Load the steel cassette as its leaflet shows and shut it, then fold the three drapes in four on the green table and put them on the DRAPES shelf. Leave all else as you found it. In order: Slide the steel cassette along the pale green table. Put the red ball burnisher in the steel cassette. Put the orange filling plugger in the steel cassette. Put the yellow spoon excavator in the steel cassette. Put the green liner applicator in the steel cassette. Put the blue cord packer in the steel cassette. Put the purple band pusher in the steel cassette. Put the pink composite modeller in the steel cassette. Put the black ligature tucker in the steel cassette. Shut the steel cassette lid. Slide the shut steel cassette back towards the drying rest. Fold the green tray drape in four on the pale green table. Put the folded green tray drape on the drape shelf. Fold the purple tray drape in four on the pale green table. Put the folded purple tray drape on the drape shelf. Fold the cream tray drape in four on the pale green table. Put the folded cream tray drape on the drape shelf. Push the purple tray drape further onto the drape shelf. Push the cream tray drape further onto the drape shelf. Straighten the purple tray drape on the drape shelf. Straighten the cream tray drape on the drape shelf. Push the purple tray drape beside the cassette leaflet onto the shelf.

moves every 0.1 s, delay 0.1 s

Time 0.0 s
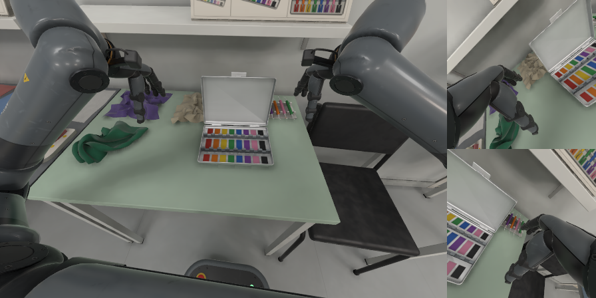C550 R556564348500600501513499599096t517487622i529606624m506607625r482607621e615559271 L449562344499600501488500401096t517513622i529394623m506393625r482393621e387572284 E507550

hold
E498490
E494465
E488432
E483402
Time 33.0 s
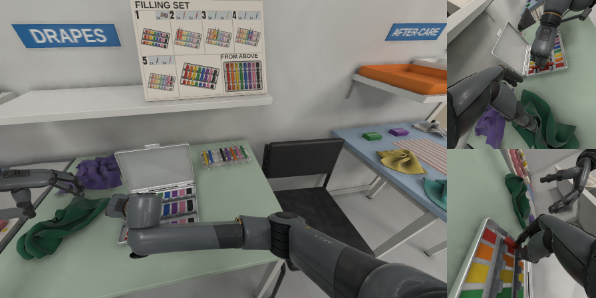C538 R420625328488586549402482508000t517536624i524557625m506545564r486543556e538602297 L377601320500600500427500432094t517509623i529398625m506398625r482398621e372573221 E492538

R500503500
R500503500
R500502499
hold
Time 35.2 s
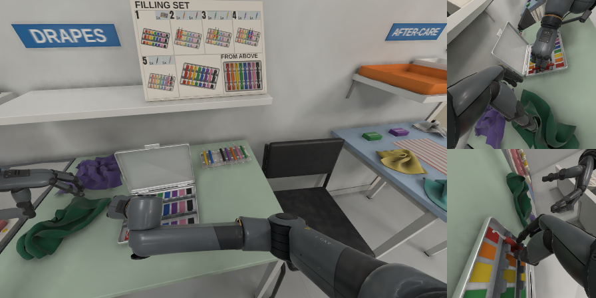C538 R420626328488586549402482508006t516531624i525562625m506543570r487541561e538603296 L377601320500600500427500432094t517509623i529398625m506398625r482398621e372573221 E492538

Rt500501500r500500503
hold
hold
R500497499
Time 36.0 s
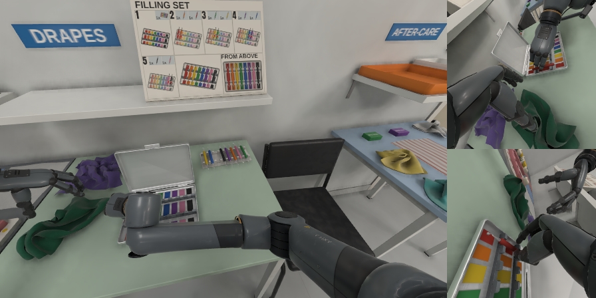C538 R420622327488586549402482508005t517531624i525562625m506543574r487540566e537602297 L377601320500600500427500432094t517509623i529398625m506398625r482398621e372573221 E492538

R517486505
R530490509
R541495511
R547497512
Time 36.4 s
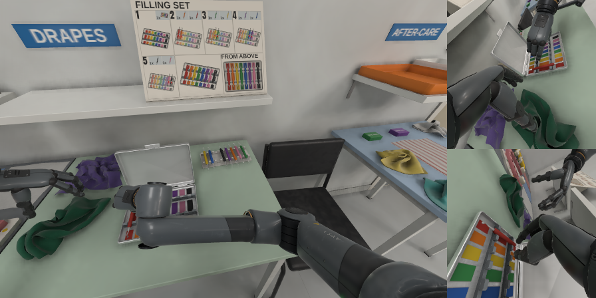C538 R430617330488586550402482508004t517532624i525562625m506543574r487540566e544601299 L377601320500600500427500432094t517509623i529398625m506398625r482398621e372573221 E492538

R547498512
R547498512
R546498512
R546498513
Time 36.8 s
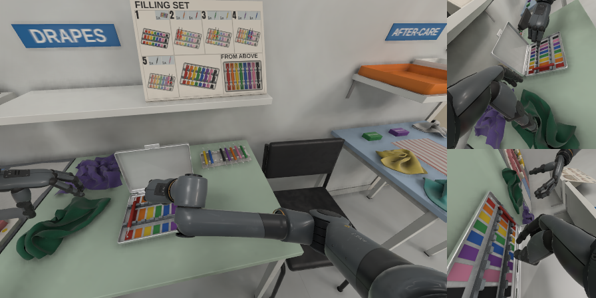C538 R450616335488586550402481508004t517532624i525562625m506543574r487540566e563602298 L377601320500600500427500432094t517509623i529398625m506398625r482398621e372573221 E492538

R547498513499500499500
R547498512
R546498513
R545498515
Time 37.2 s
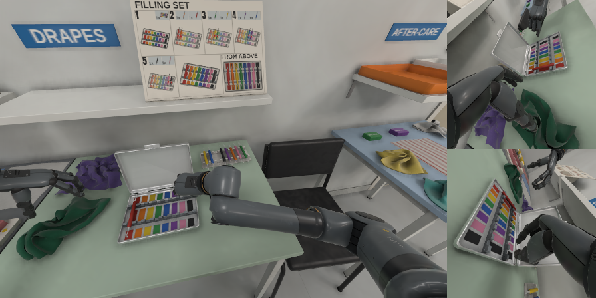C538 R471615340488586549402482508004t517532624i525562625m506543574r487540566e582598294 L377601320500600500427500432094t517509623i529398625m506398625r482398621e372573221 E492538

R543499518
R540500525
R537501531
R535501534499499500500
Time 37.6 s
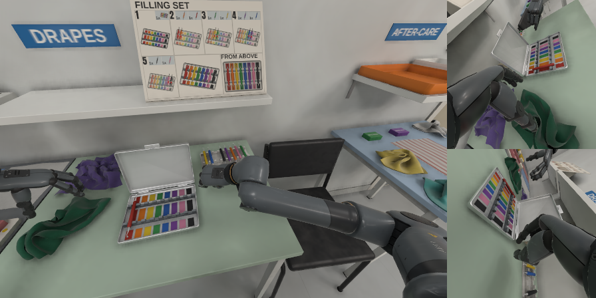C538 R489615350488586549402482508004t517532624i525562625m506543574r487540566e597589289 L377601320500600500427500432094t517509623i529398625m506398625r482398621e372573221 E492538

R534500535
R533500535
R531501536500500499500
R524502540
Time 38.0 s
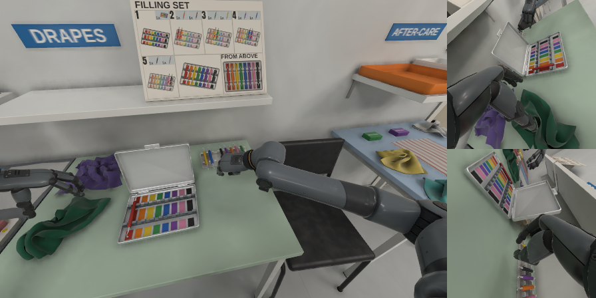C538 R503615365488587549402482507004t517532624i525562625m506543574r487540566e605579288 L377601320500600500427500432094t517509623i529398625m506398625r482398621e372573221 E492538

R517503544
R511504547
R508504547
R506505547
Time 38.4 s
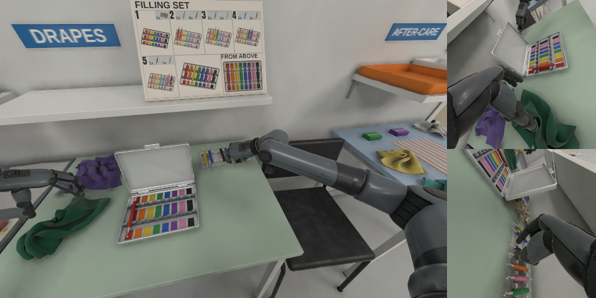C538 R510616384488587548402483506004t517532624i525562625m506543574r487540566e601575294 L377601320500600500427500432094t517509623i529398625m506398625r482398621e372573221 E492538

R504506545
R501508539
R498509532
R497508523
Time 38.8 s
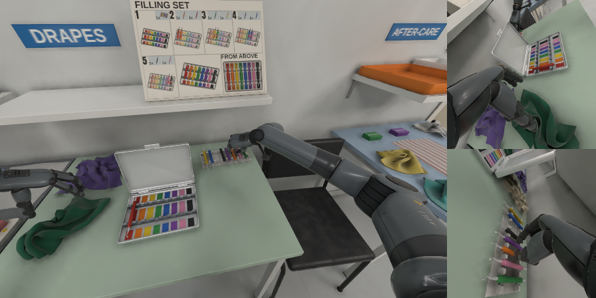C538 R512619402487587548402482506004t517532624i525562625m506543574r487540566e589576303 L377601320500600500427500432094t517509623i529398625m506398625r482398621e372573221 E492538

R498506516
R500503508
R500500503
hold
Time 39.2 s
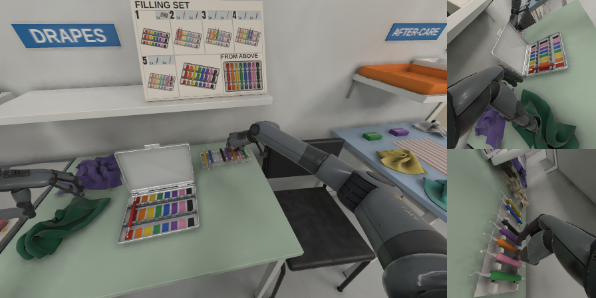C538 R511622408488587548402483506004t517532624i525562625m506543574r487540566e581577307 L377601320500600500427500432094t517509623i529398625m506398625r482398621e372573221 E492538

hold
Rt500501500i500498500
R501502499t501505499i500497499
R501504498t500501500i500499500
R501505498
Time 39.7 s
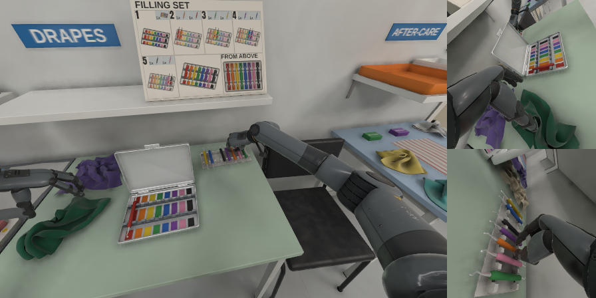C538 R511622408488587548402483506001t517534624i525560624m506543574r487540566e581577307 L377601320500600500427500432094t517509623i529398625m506398625r482398621e372573221 E492538

R500506498
R500506499t500499500
R500505500
R500504500
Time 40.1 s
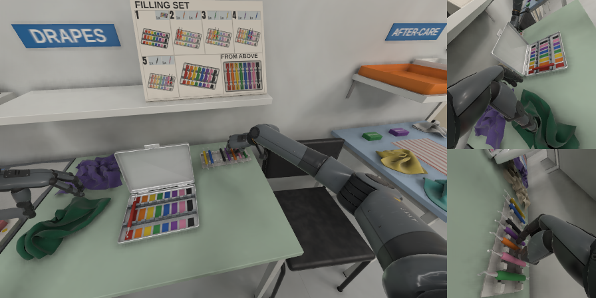C538 R511625408488587548402483506002t517533624i525560625m506543574r487540566e581578307 L377601320500600500427500432094t517509623i529398625m506398625r482398621e372573221 E492538

R500504500
hold
hold
hold
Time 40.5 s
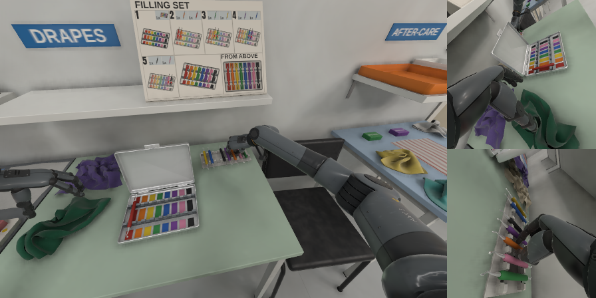C538 R511626408488587548402482506003t517533624i525560625m506543574r487540566e580579307 L377601320500600500427500432094t517509623i529398625m506398625r482398621e372573221 E492538

hold
Rt500505500i500496500
hold
Rt500505500i500495500
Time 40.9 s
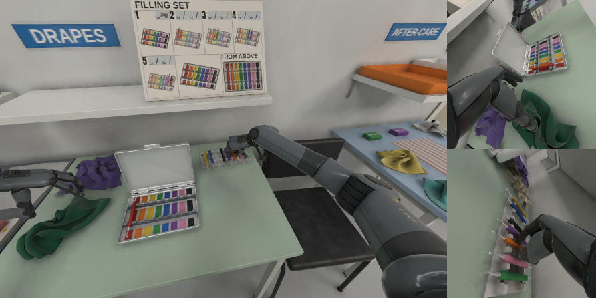C538 R511626408488587548402483506000t517534624i525559625m506543574r487540566e580579307 L377601320500600500427500432094t517509623i529398625m506398625r482398621e372573221 E492538

Rt501503499i500498499
Rt501506497i500494497m500500498r500500499
Rt501510496i499490496m500500497r500500497
hold
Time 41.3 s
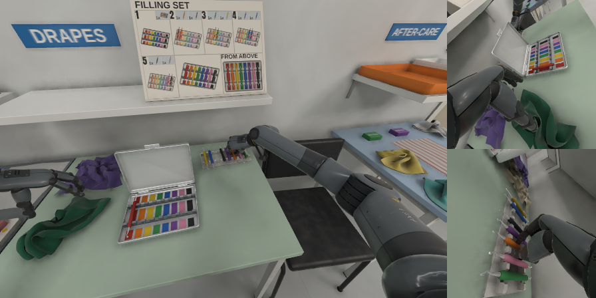C538 R511626408488587548402483506000t517536623i524558625m506543574r487540566e580579307 L377601320500600500427500432094t517509623i529398625m506398625r482398621e372573221 E492538

Rm500500497r500500497
Rt502509497m500500497r500500497
Rm500500497
Rm500500497r500500497
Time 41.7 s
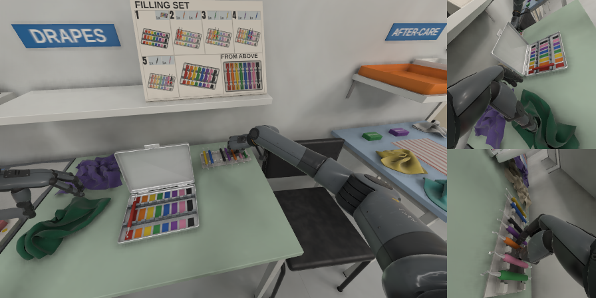C538 R511626408488587548402483506000t516536623i524557625m506543570r487540562e580579307 L377601320500600500427500432094t517509623i529398625m506398625r482398621e372573221 E492538

R500499499
R500496499m500500497r500501497
R500494500
R500491500
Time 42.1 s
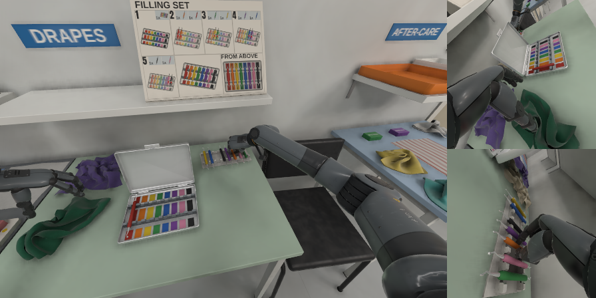C538 R511625408488587548402483506000t516536623i524557625m506544566r487541559e581579307 L377601320500600500427500432094t517509623i529398625m506398625r482398621e372573221 E492538

R500489499m500501498r500501499
R500487498e505492501
R499488492
R498490482
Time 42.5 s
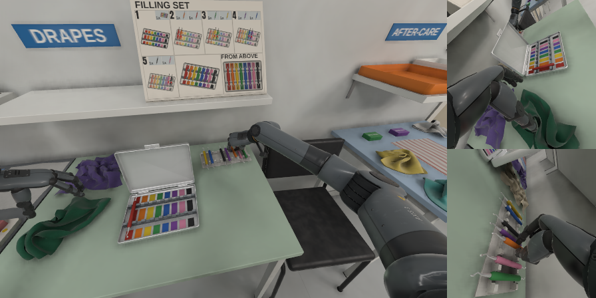C538 R511620407488587548402483506000t516536623i524557625m506544564r487542557e582577307 L377601320500600500427500432094t517509623i529398625m506398625r482398621e372573221 E492538

R496493471500501500500
R495495462
R494496457
R494497455500501500500t503509498r500501499
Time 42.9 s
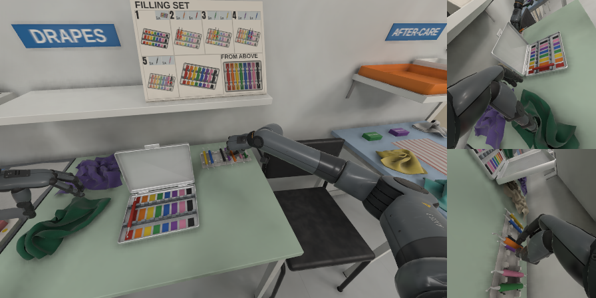C538 R509617393489587549402483507000t516536623i524557625m506544564r487542557e592576301 L377601320500600500427500432094t517509623i529398625m506398625r482398621e372573221 E492538

R493498456
R491498456
R488498458499500501500
R483499459
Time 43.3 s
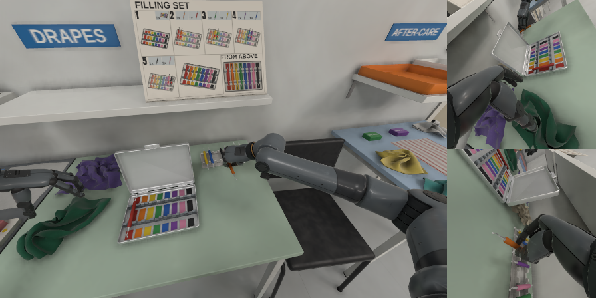C538 R506616374489586549402483509000t516536623i524557625m506544564r486543556e602576293 L377601320500600500427500432094t517509623i529398625m506398625r482398621e372573221 E492538

R479499460
R477499461
R477499462
R478500462
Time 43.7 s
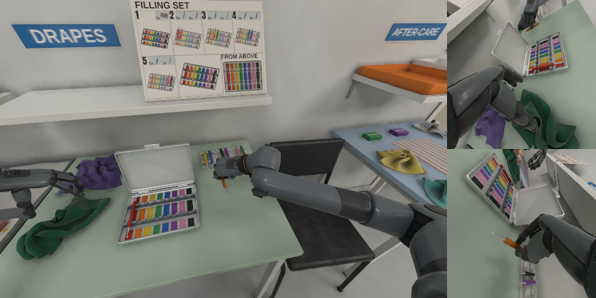C538 R497616357489587549402482509000t516536623i524557625m506544564r486543556e603582288 L377601320500600500427500432094t517509623i529398625m506398625r482398621e372573221 E492538

R476500463
R470500469
R464500476
R459501484
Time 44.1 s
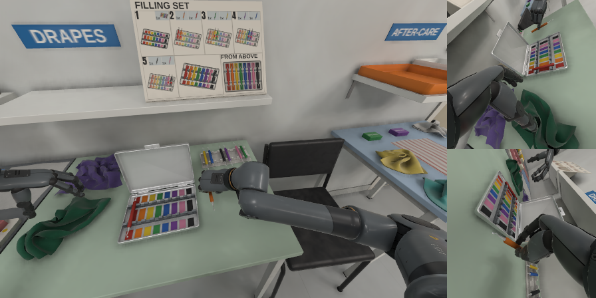C538 R485616342489587549402482509000t516536623i524557625m506544564r486543556e598590287 L377601320500600500427500432094t517509623i529398625m506398625r482398621e372573221 E492538

R457501489
R457500490
R457500489
R457501489e460507513
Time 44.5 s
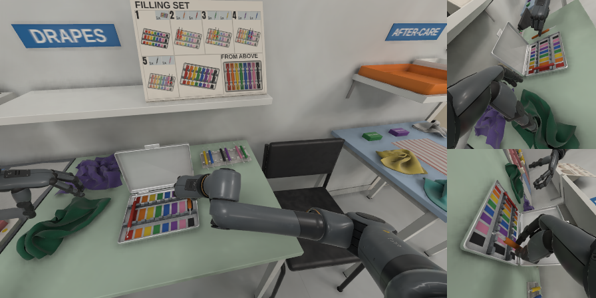C538 R466616337489587548402483509000t516536623i524557625m506544564r486543556e582598293 L377601320500600500427500432094t517509623i529398625m506398625r482398621e372573221 E492538

R457501489
R457501489
R457502489
R457503490501499500500
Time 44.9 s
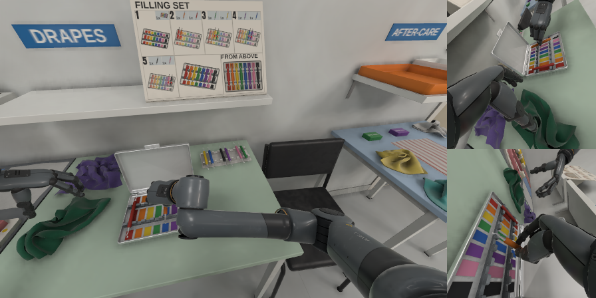C538 R447617333489587548402483509000t516536623i524557625m506544564r486543556e565601298 L377601320500600500427500432094t517509623i529398625m506398625r482398621e372573221 E492538

R460505491
R467508494
R475510496
R482509497
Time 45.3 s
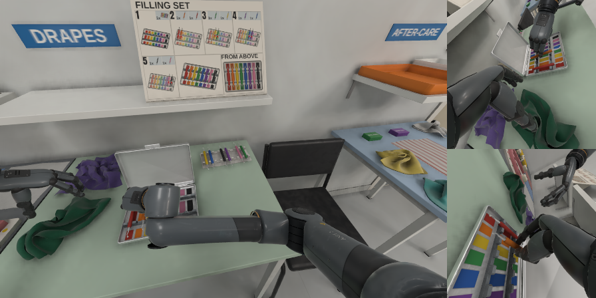C538 R431620329490587549402483509000t516536623i524557625m506544564r486543556e548602299 L377601320500600500427500432094t517509623i529398625m506398625r482398621e372573221 E492538

R489506498
hold
R499500500
hold
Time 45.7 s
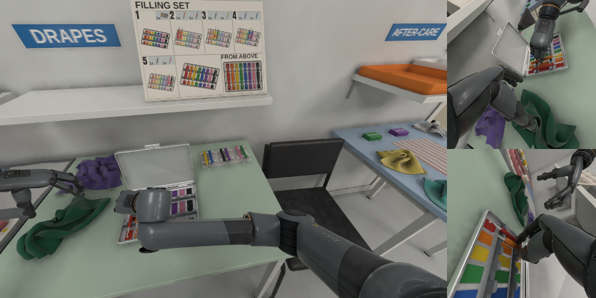C538 R427622329489587549402483509000t516536623i524557625m506544564r486543556e543602298 L377601320500600500427500432094t517509623i529398625m506398625r482398621e372573221 E492538

Rt504509497i499490496
R501501500500501500500
R501503500500504500500
R501505500501504500500
R500505500
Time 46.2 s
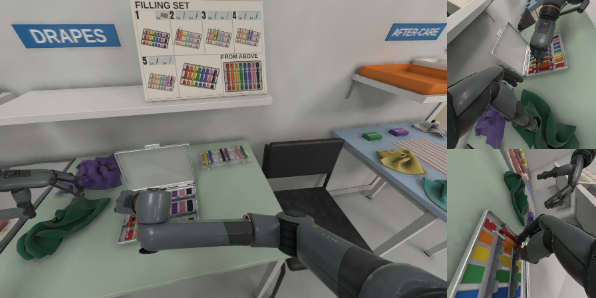C538 R427623329490587549402483511000t517536623i524557624m506544564r486543556e543603297 L377601320500600500427500432094t517509623i529398625m506398625r482398621e372573221 E492538

R500505500
R500505500
R500504500
R500503499
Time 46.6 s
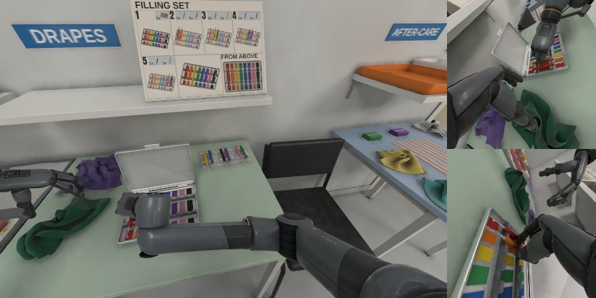C538 R427625329491586550402483512000t518536623i524557624m506544564r486543556e543604296 L377601320500600500427500432094t517509623i529398625m506398625r482398621e372573221 E492538

R500503499
R501503500
R501503500
hold
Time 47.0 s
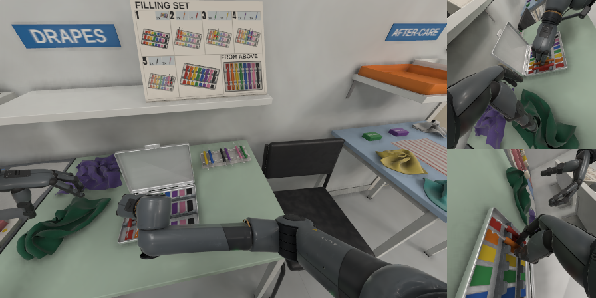C538 R427626329491586550402483512000t517536623i524557624m506544564r486543556e543604296 L377601320500600500427500432094t517509623i529398625m506398625r482398621e372573221 E492538

R500500500
hold
hold
hold
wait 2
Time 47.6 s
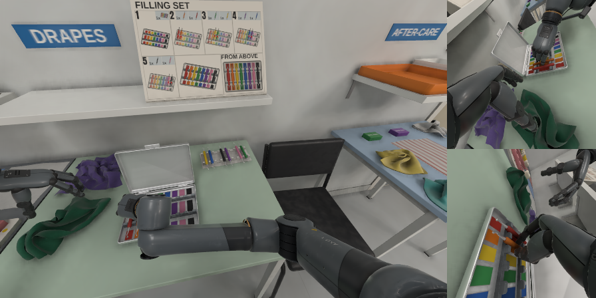C538 R427626329491586550402483512000t517536623i524557624m506544564r486543556e543604296 L377601320500600500427500432094t517509623i529398625m506398625r482398621e372573221 E492538

Rt501509498i499492497
R501500501t501504499i500496499
Rt501500500i500501500
Rt501499500
R501500500t500498500i500501500
Rt500498500i500502500
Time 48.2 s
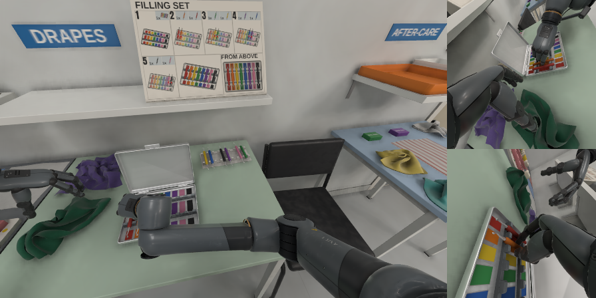C538 R427626329491586550402483512000t517535624i525559625m506544564r486543556e543604296 L377601320500600500427500432094t517509623i529398625m506398625r482398621e372573221 E492538

hold
hold
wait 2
R500497500
R500493500
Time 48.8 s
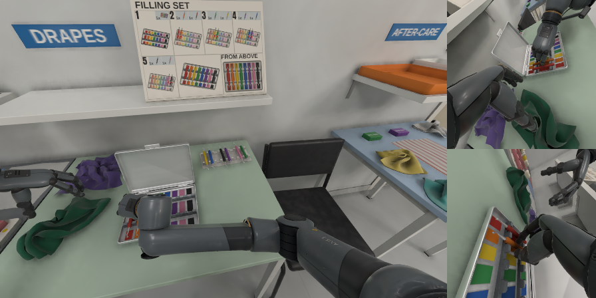C538 R427626329491586550402483512003t517533624i525561625m506544564r486543556e543604296 L377601320500600500427500432094t517509623i529398625m506398625r482398621e372573221 E492538

R500487500t500499500m500499503r500499502
R501484500m500500506r500499505
R507483502i500501500m500499507r500499505
R517486505t500499500m500500506r500499505
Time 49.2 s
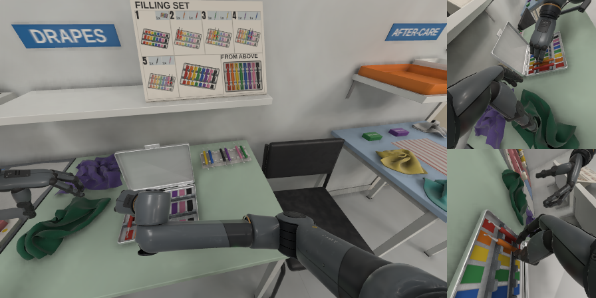C538 R428621329491586550402483512004t517532624i525561625m506544568r487542559e543603297 L377601320500600500427500432094t517509623i529398625m506398625r482398621e372573221 E492538

R530490508m500500505r500499505
R541494511499501500500r500499504
R546497512m500500502r500499503
R546498512
